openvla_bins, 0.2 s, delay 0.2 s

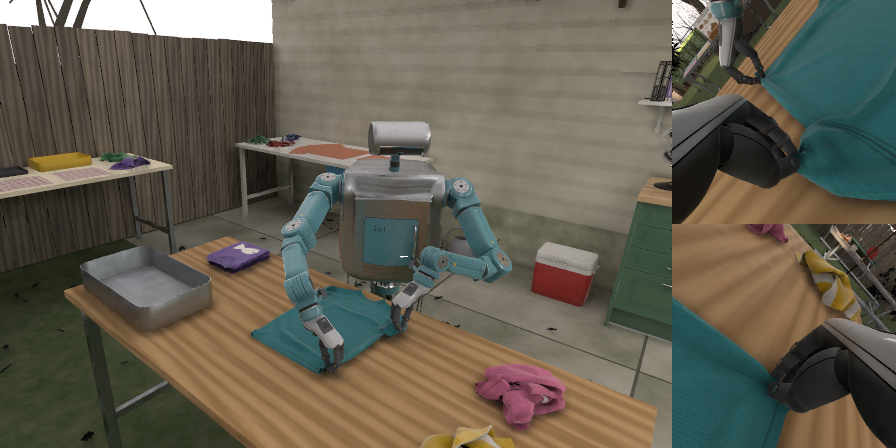R -16 375 1161, -2 94 34, 71 26 -66, 1, tips 16 40 123, 21 55 125, 4 56 124. L 198 303 1307, -2 94 34, 79 -19 59, 0, tips 16 -42 122, 21 -57 124, 4 -58 124. Base. Camera 1576, 2 -94 -34

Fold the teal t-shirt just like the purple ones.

125 120 128 122 130 122 0 128 128 128 128 128 128 128 128 128 120 110 129 122 132 125 0 128 128 128 128 128 128 128 128 128 128 128 128
